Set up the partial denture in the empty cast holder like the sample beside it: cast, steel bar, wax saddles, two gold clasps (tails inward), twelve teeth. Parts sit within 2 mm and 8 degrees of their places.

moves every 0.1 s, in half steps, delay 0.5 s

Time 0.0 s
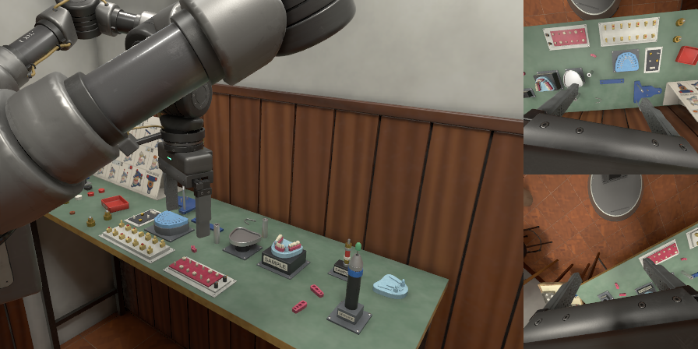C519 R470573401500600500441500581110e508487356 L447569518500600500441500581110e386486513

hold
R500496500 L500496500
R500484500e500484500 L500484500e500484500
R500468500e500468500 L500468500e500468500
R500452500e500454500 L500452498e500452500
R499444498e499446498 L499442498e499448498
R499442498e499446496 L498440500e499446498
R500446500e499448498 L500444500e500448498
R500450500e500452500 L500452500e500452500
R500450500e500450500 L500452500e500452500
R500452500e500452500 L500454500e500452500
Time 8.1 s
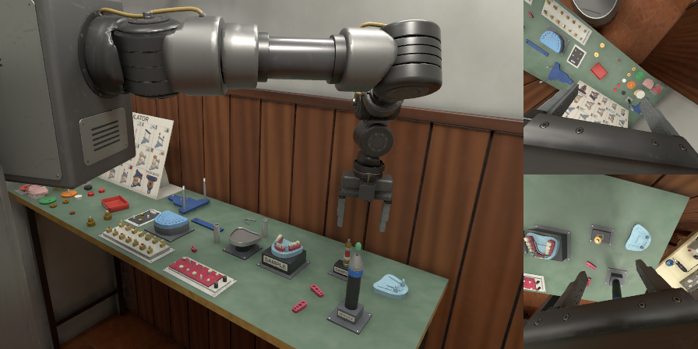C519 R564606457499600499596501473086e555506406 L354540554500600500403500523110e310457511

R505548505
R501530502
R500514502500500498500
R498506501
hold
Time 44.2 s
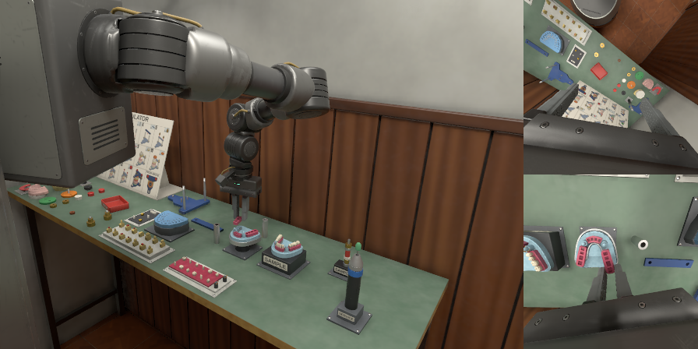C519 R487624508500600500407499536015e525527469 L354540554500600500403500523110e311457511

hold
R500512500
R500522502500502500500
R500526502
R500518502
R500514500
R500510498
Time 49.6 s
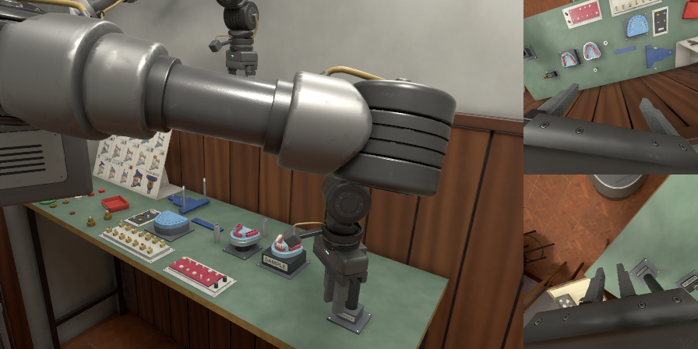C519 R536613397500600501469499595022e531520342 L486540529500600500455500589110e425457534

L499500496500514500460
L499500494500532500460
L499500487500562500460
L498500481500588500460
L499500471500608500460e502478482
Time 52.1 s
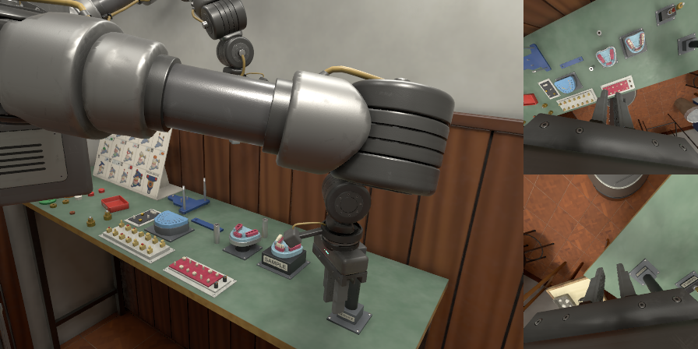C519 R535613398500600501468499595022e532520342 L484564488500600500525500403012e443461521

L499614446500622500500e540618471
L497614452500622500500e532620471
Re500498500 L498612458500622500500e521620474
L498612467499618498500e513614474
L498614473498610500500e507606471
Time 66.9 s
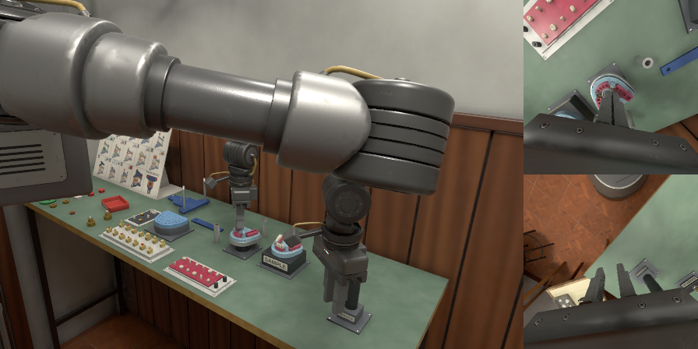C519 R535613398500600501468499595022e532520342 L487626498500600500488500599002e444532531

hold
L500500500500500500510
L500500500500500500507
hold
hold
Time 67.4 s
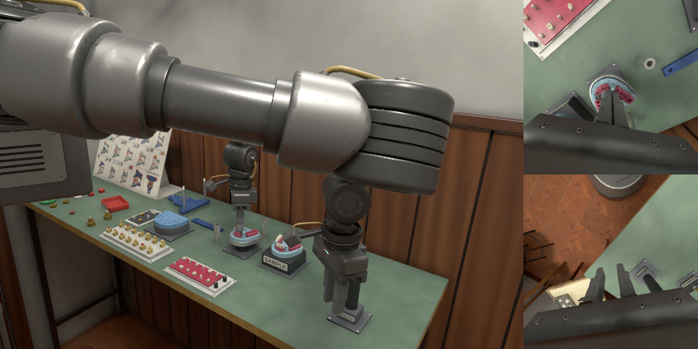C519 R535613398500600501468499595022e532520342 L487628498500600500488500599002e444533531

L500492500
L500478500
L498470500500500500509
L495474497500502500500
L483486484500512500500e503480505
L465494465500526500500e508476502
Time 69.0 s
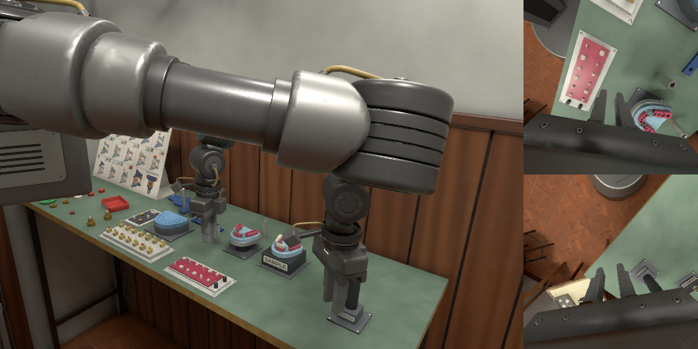C519 R535613398500600501468499595022e532520342 L466627477500600500545500589016e446531529

hold
hold
hold
hold
hold
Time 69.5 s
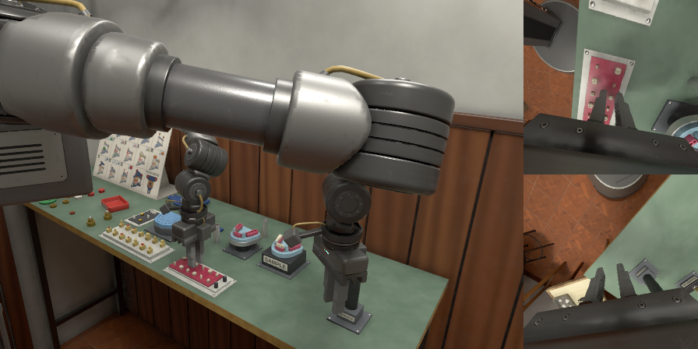C519 R535613398500600501468499595022e532520342 L460640471500600500559500581016e445543524

hold
L500500500500500500484
hold
hold
hold
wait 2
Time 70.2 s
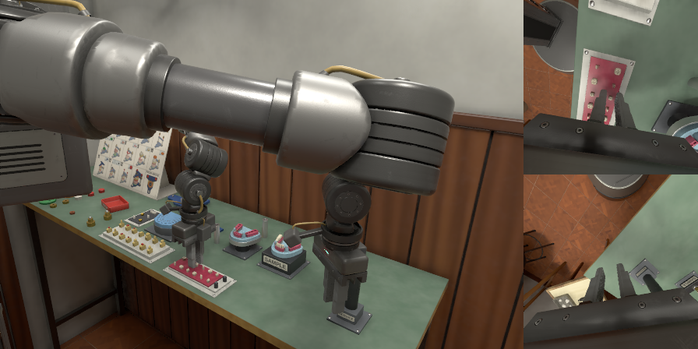C519 R535613398500600501468499595022e532520342 L460640471500600500559500581016e445544524

L500492500
L500478500
L501454502500504500500
L506428508500512500500
L519418521500530500500e518424521
L533430541500554502500e512416526
L550452564500580502500e499426531
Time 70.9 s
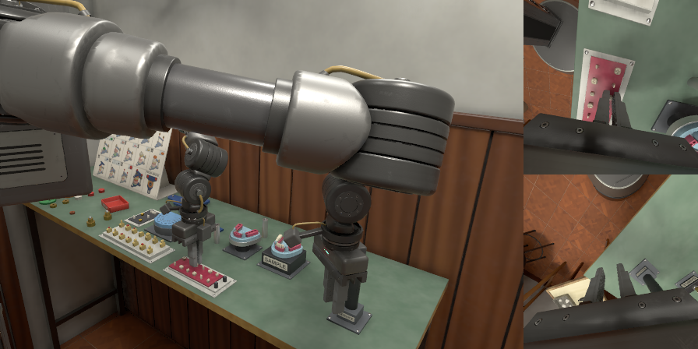C519 R535613398500600501468499595022e532520342 L460639471500600500559500581007e445544524

L565476580500600502500e488444532
L573492590500610500500e487456526
L574500592500612498500e494462515
L566500582500602498500e498466510
L554500565500586500500e504474501
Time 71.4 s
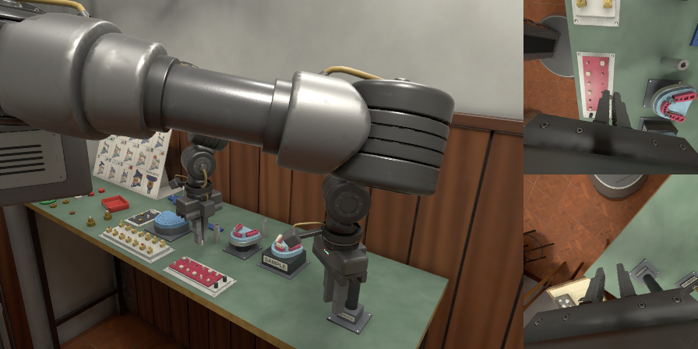C519 R535613398500600501468499595022e532520342 L464624476500600500577500564007e447530528

L535500544500560500500e504484499
L519502521500534498500
L506502510
L501502502
hold
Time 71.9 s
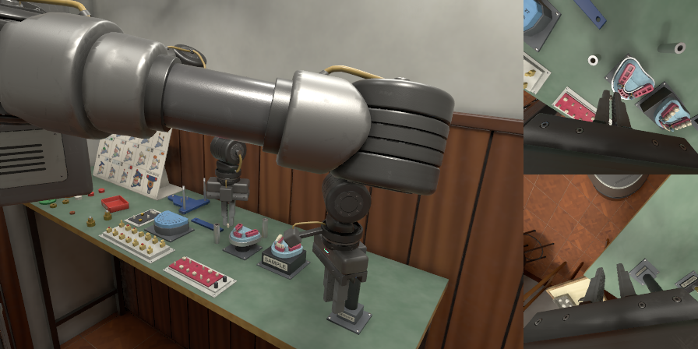C519 R535613398500600501468499595022e532520342 L480622496500600500599500484007e446519533

hold
hold
hold
hold
hold
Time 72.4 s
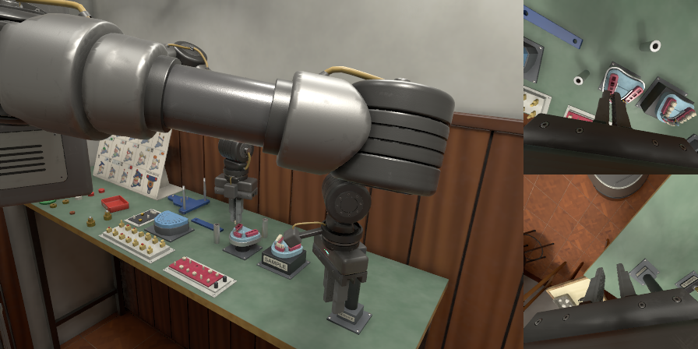C519 R535613398500600501468499595022e532520342 L484623501500600500593500464007e446517533

L500510498
L500520498500498500500
L500524498
L502518500
L500512500
L498508500
L498506500
L500502500
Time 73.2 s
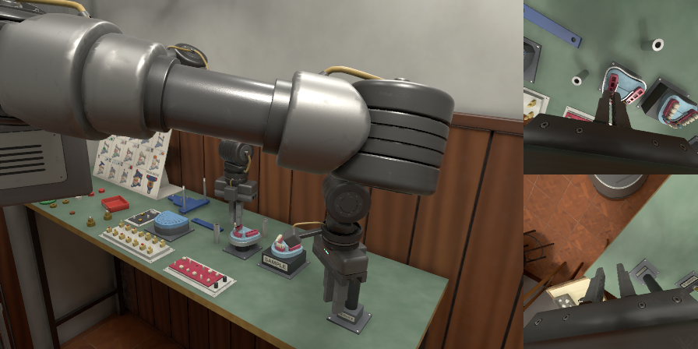C519 R535613398500600501468499595022e532520342 L484625500500600500594500465007e447519532

hold
hold
L500500500500500500510
L500500500500500500507
hold
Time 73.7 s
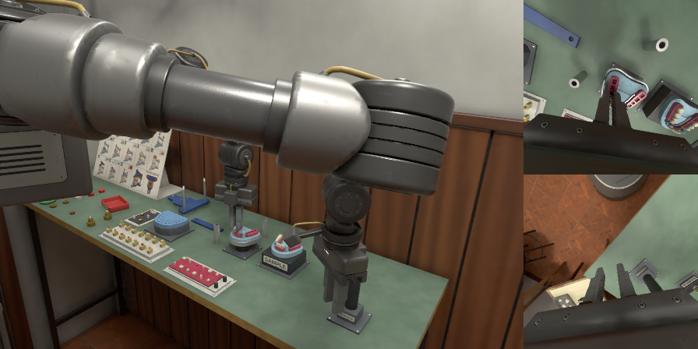C519 R535613398500600501468499595022e532520342 L484627500500600500594500465007e447521532

hold
L500492500
L500478500
L498472493500492500500
L493478480500480500500
L487488453500456500503
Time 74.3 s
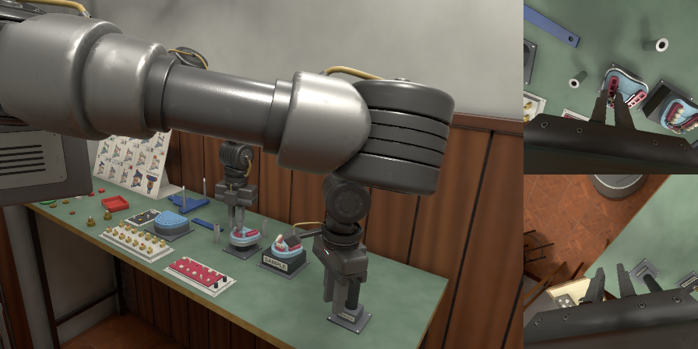C519 R535613398500600501468499595022e532520342 L484627500500600500594500465014e447521531

L480494421500426500500e518520476
L473500392500402500500e528532462
L469504375500384500500e536544447
L467518373500384502500e536558437
L471538384500390500500e532570430
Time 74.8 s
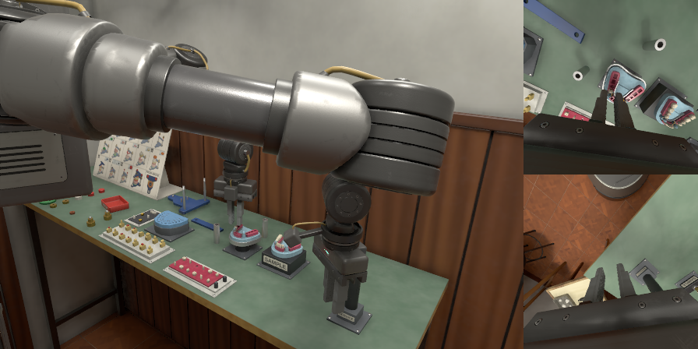C519 R535613398500600501468499595022e532520342 L484623498500600500596500473014e446519532

L476560406500410500500
L482576438500436500500
L490572467500464500500
L495556488
L500532500
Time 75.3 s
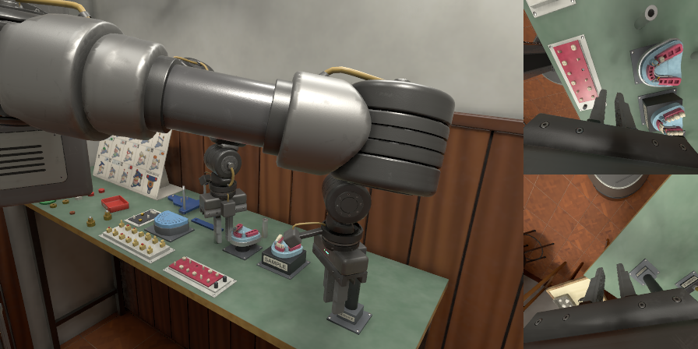C519 R535613398500600501468499595022e532520342 L477625472500600500585500552017e453527523

L500514502
hold
hold
hold
hold
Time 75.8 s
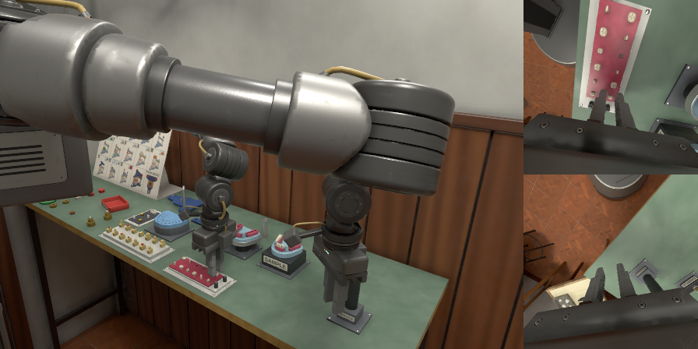C519 R535613398500600501468499595022e532520342 L474640461500600501559500581017e454543511

hold
hold
L500500500500500500484
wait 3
L500492500
L500476500
L501452502500504500500
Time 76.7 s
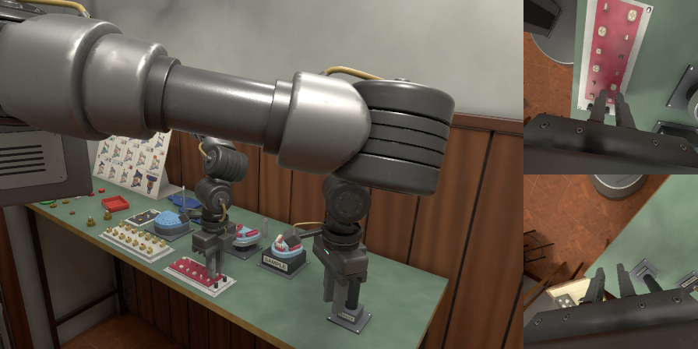C519 R535613398500600501468499595022e532520342 L474641461500600501559500581013e454544511

L502424509500510500500e514440520
L507418531500528500500e517408531
L516428562500554502500
L523456592500582502500
L529478616500602502500
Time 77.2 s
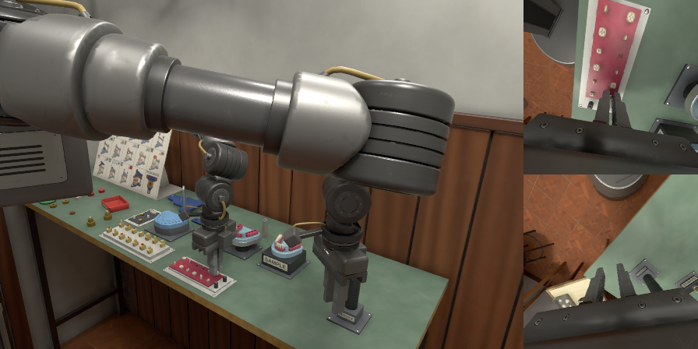C519 R535613398500600501468499595022e532520342 L474638461500600500559500581007e454543512

L534494632500614500500
L533500634500618500500
L529500616500606500500
L526498589500584500500
L517500558500556498500
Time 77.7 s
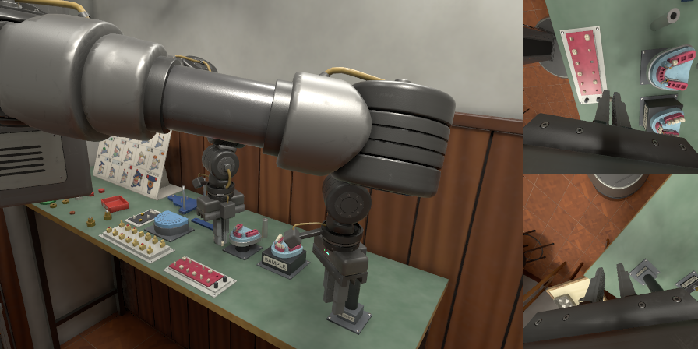C519 R535613398500600501468499595022e532520342 L477623473500600500586500551007e455526520

L509504529500530498500
L501504511
L500502502500502500500
hold
hold
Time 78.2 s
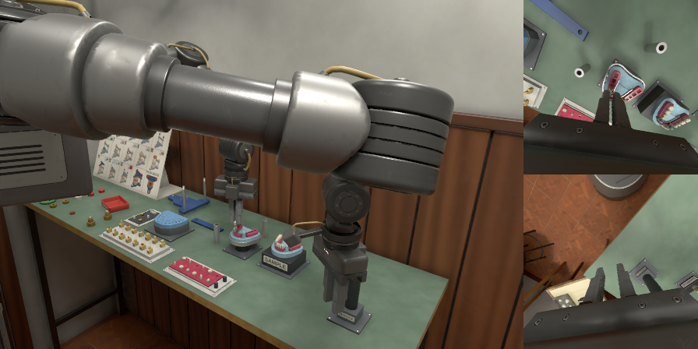C519 R535613398500600501468499595022e532520342 L485622500499600500596501472007e447517532

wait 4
L500510498
L500520498500498500500
L500524498
L500518500
L500512500
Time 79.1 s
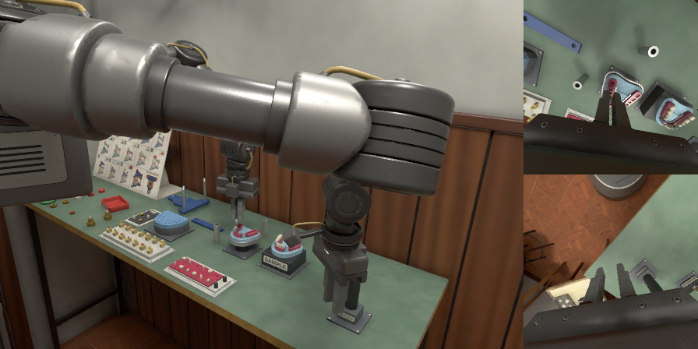C519 R535613398500600501468499595022e532520342 L485623503500600500593500464007e446517533

L500508500
L500506500
hold
hold
hold
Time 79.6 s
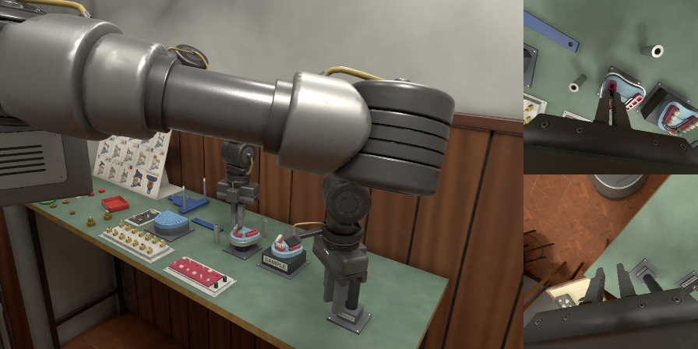C519 R535613398500600501468499595022e532520342 L485627503500600500593500464007e447520532

L500500500500500500510
L500500500500500500507
hold
hold
L500492500
L500480500
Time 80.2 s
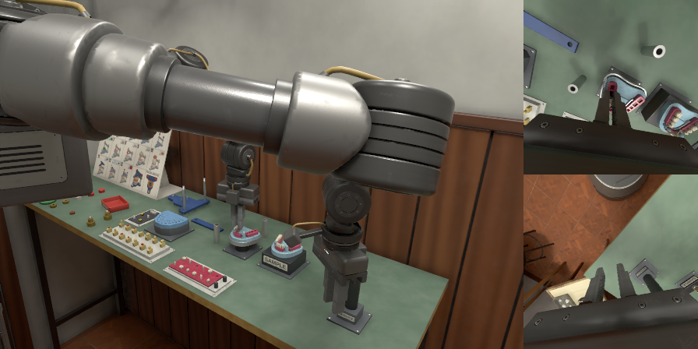C519 R535613398500600501468499595022e532520342 L485628503500600500593500464007e447521531

L498472500500500500505
L496474499500498500500e499476506
L486482490500484500500
L468492478500464500500
L442498459500438500500
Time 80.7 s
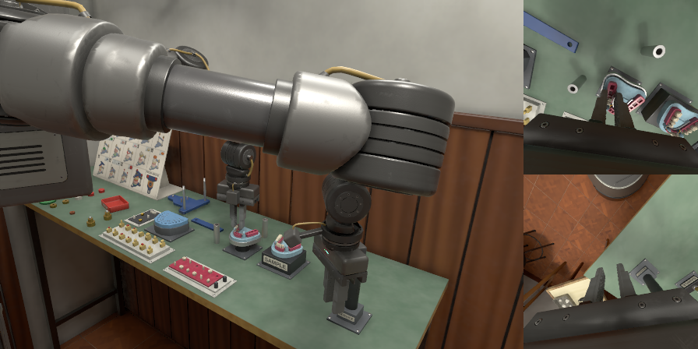C519 R535613398500600501468499595022e532520342 L485628503500600500593500464014e447520531

L416500440500412500500
L396502427500392500500e479536511
L390506421500384500500e487538503
L396520427500388500500
L409542434500400502500
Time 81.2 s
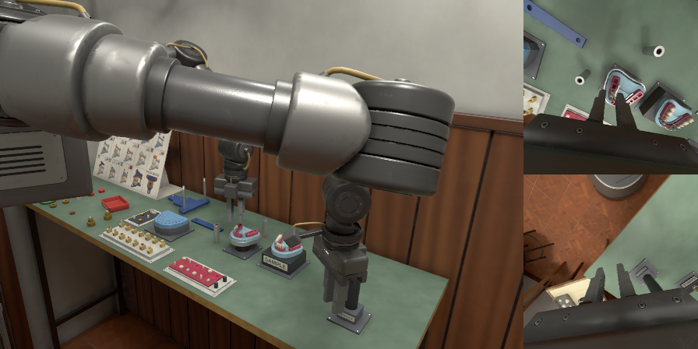C519 R535613398500600501468499595022e532520342 L483623501500600500597500474019e446517533

L433560453500424502500
L458574471500452500500
L481570487500476500500
L493552496
L498528500
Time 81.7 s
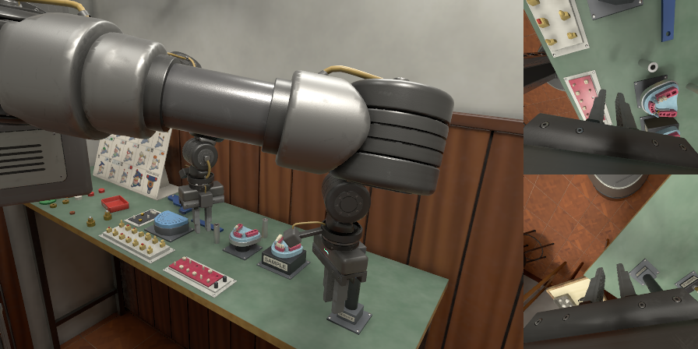C519 R535612398500600501468499595022e532520342 L460624485501600500585499553019e442526535

L500512500
hold
L500500500
hold
hold
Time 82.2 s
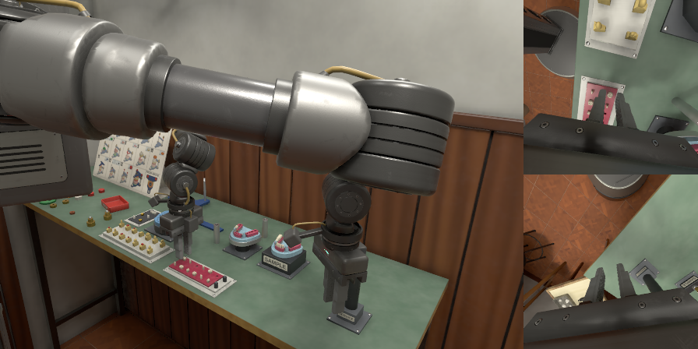C519 R535613398500600501468499595022e532520342 L450639478500600500559500581019e439541531

hold
hold
L500500500500500500482
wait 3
L500492500
L500478500
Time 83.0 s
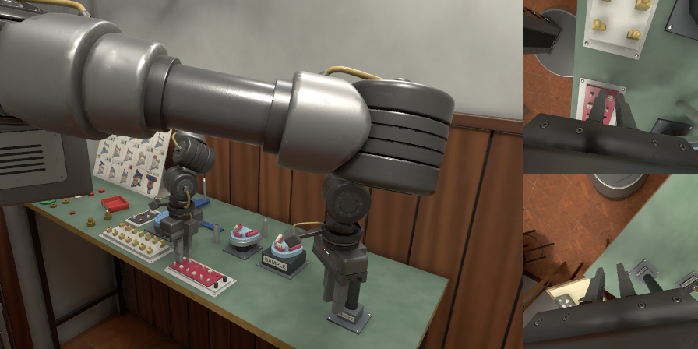C519 R535613398500600501468499595022e532520342 L450641478500600500559500581019e438542531

L504452501500504500500e515462508
L509424506500510500500e520438511
L526416519500528500500e519424517
L551428537500554500500e507428520
L575456555500580502500e504436517
L592478570500598502500e503448511
